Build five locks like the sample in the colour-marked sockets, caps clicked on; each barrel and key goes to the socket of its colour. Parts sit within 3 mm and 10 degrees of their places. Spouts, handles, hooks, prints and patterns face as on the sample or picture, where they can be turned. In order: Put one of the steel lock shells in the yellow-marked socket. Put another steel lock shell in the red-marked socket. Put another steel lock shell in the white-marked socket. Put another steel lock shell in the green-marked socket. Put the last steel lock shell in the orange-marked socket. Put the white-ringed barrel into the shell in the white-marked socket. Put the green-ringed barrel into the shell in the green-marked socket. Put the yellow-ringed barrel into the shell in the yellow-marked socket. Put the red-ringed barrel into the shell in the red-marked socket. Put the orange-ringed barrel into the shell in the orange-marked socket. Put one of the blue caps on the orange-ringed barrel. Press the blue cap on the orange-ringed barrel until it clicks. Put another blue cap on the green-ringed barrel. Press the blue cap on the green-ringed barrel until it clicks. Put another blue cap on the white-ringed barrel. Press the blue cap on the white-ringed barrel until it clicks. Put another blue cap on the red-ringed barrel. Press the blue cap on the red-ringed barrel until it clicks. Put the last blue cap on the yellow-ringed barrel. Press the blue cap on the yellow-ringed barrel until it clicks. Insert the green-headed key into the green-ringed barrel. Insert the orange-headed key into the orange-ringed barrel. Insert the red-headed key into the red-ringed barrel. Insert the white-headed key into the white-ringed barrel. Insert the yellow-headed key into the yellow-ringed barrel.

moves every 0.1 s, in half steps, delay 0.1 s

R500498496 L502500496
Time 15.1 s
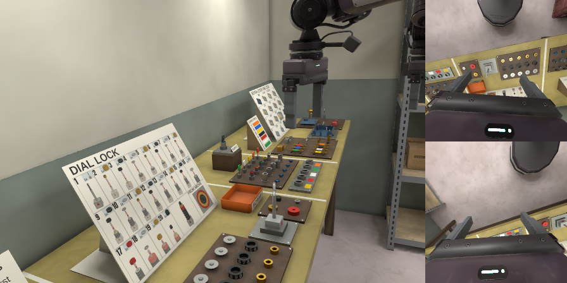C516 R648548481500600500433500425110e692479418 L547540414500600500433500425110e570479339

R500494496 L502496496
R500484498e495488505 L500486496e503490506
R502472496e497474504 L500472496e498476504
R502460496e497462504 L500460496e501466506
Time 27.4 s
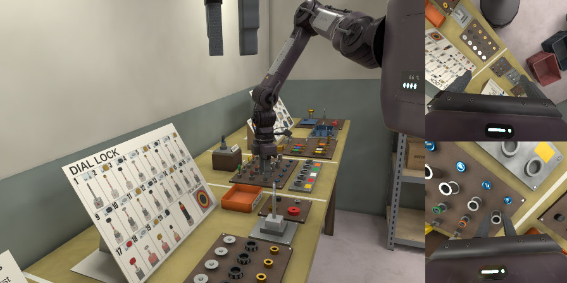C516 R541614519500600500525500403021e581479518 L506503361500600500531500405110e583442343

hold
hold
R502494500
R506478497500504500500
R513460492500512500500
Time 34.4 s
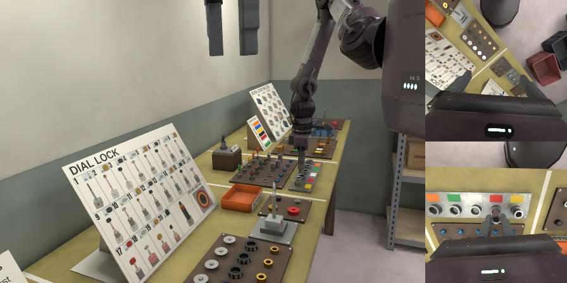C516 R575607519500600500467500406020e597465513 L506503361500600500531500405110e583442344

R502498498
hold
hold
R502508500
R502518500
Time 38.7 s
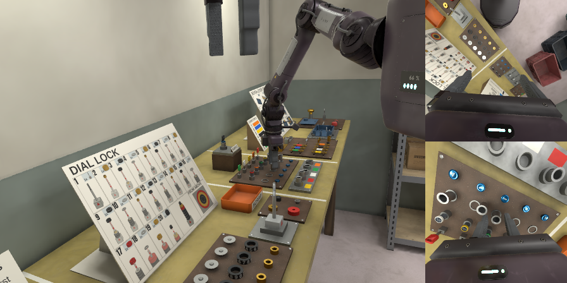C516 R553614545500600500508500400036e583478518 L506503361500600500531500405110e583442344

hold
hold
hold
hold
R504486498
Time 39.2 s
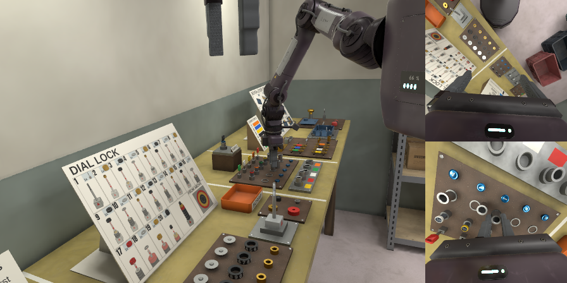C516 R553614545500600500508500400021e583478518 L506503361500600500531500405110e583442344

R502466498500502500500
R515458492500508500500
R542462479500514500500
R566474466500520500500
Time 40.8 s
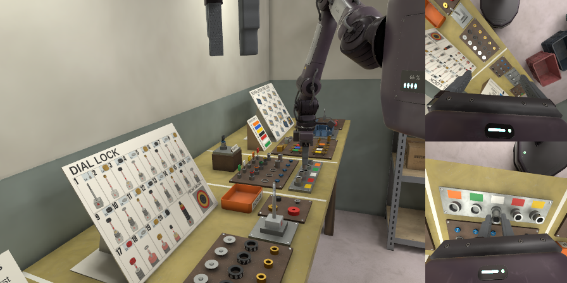C516 R581609531500600500477500403021e597467514 L506503361500600500531500405110e583442343

R502520500
R502516498
R502510498500500500515
hold
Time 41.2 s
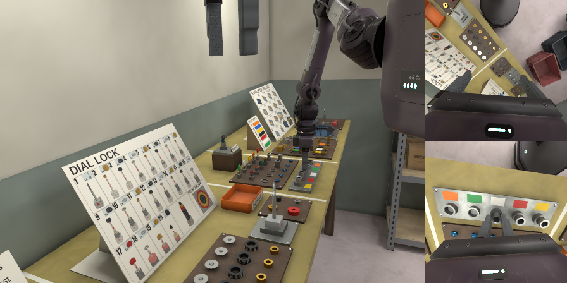C516 R581613531500600500477500403021e595470516 L506503361500600500531500405110e583442343

hold
hold
hold
hold
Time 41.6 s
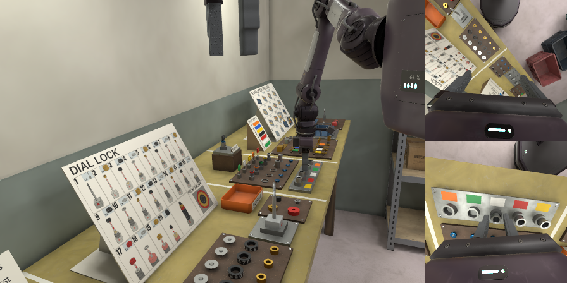C516 R581613531500600500477500403036e595470516 L506503361500600500531500405110e583442343

hold
hold
R502480500
R498464504
R479464523500502500500
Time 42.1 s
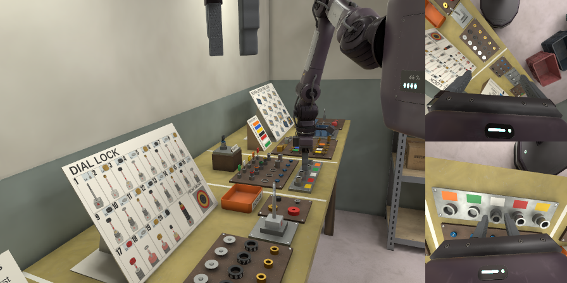C516 R580611532500600500477500403036e597467515 L506503361500600500531500405110e583442343

R457474543
R440484558500502500500
R433492564500504500500
R439500562
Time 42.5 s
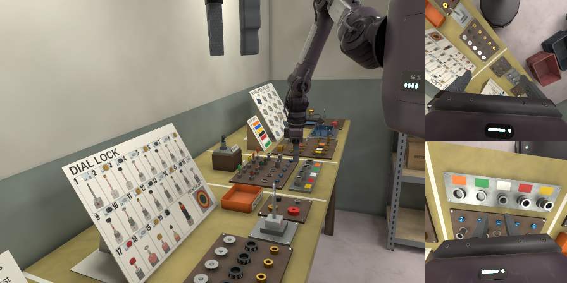C516 R570606542500600500475500403036e594469516 L506503361500600500531500405110e583442344

R450504550
R467508530
R486510516502502500500
R495506507
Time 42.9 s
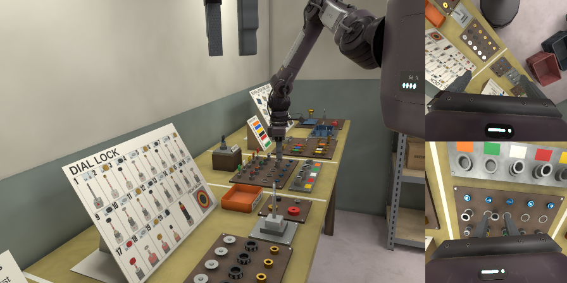C516 R560608551500600500474500403036e589475518 L506503361500600500531500405110e583442343

hold
hold
R502514500
R502526500
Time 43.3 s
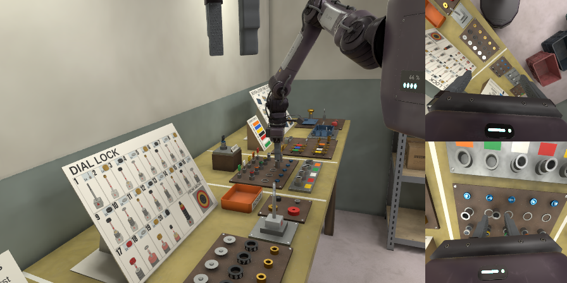C516 R559609552500600500473500404036e588476518 L506503361500600500531500405110e583442343

R502524498
R504516498
R504508498500500502500
hold
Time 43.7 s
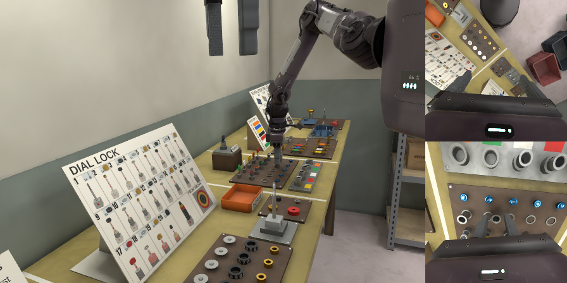C516 R559614552500600500473500404036e587479519 L506503361500600500531500405110e583442343

hold
R502496500500500500464
hold
hold
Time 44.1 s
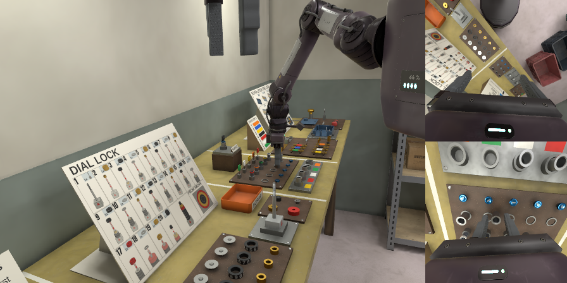C516 R559614552500600500473500404036e587479519 L506503361500600500531500405110e583442343

hold
hold
hold
R504496498
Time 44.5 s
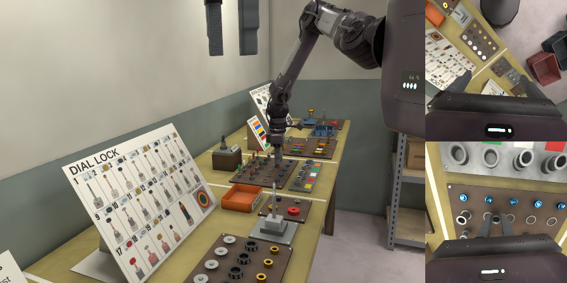C516 R559614552500600500473500404021e587479519 L506503361500600500531500405110e583442343

R504478498
R512460497500502500500
R537458489500506500500
R564464480500508500500
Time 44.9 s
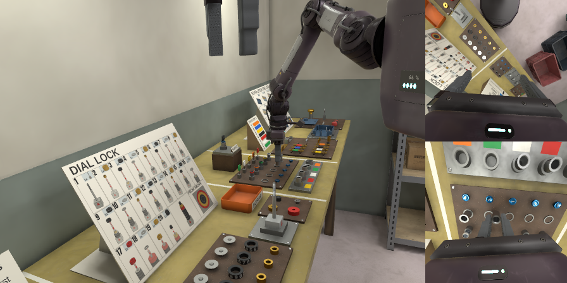C516 R561608551500600500472500404021e590473517 L506503361500600500531500405110e583442343

R583478474500508500500
R589494471500508500500
R580504476498508502500
R564508480498506500500
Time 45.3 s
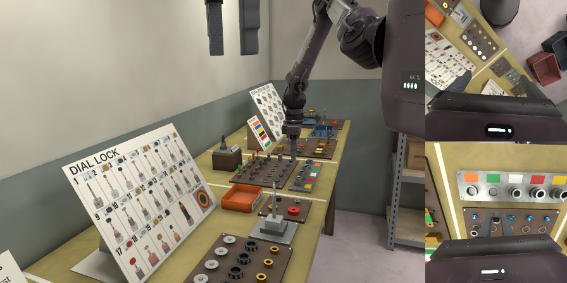C516 R579605546500600500466500406021e598467515 L507503361500600500531500405110e583442343

R543510487
R523510491500502500500
R511506495
hold
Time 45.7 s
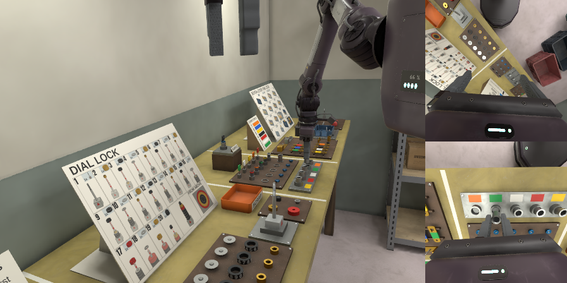C516 R586607544500600500464499407021e599468515 L506503361500600500531500405110e583442344

R504498500
hold
hold
hold
R502506500
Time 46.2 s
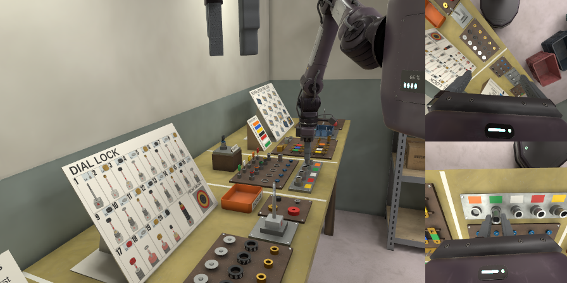C516 R587607544500600500464500407021e599468515 L506503361500600500531500405110e583442343

R502516498
R502520498
R502520500502500500500
R502516500
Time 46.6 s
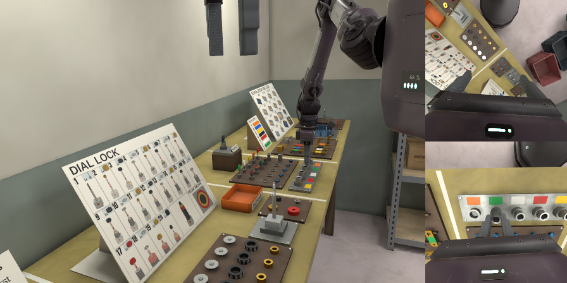C516 R587612544500600500464500407021e598471516 L506503361500600500531500405110e583442343

R502508500500500500515
hold
hold
hold
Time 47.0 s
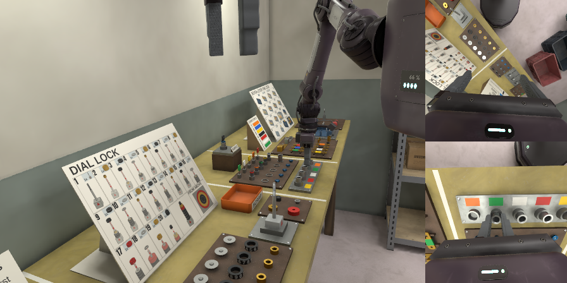C516 R587613544500600500464500407021e597472517 L506503361500600500531500405110e583442343

hold
hold
hold
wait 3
R502480500
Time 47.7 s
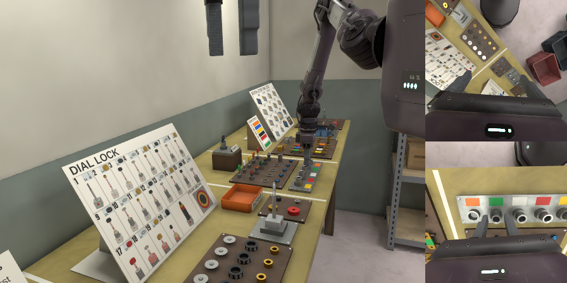C516 R587613544500600500464500407036e597472517 L506503361500600500531500405110e583442343

R497464504
R477466529500504500500
R456476556500506500500
R442484573500506500500
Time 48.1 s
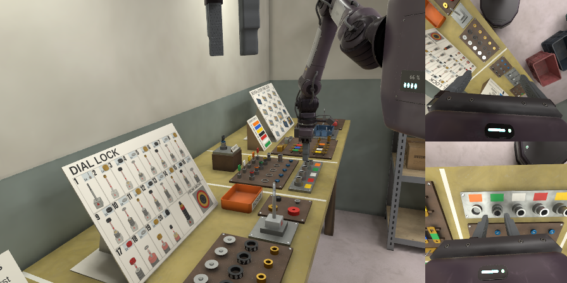C516 R583607549500600500462500408036e597470516 L507503361500600500531500405110e583442343

R437492580500506500500
R440500574500504502500
R451504562500504502500
R469508540
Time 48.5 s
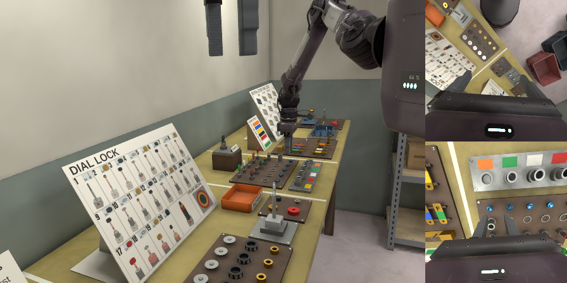C516 R569606565500600499458499409036e590478519 L506503361500600500531500405110e583442343

R483510522502502500500
R495506509
hold
hold
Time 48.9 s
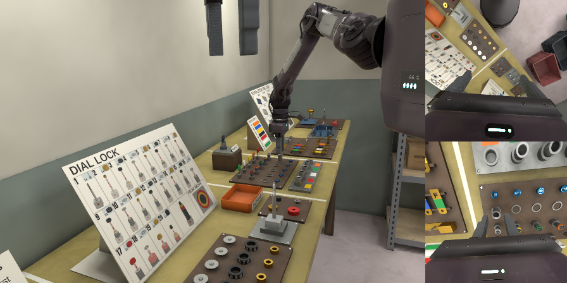C516 R565608570500600500457500410036e588481520 L506503361500600500531500405110e583442343

hold
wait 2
R504500500
hold
hold
